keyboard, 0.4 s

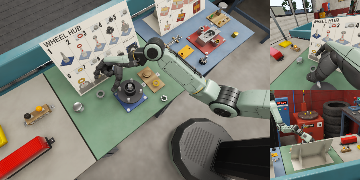R -124 580 287, -41 74 -53, -79 1 62, 56, tips 20 6 149, 20 110 150, 8 53 90, -13 48 80. Camera 709, 1 92 39, 100 -1 0

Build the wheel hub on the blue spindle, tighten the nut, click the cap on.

> a26 f60 w17 i2 q5 l1 x17 thumb 0 5 0 index 0 -14 0
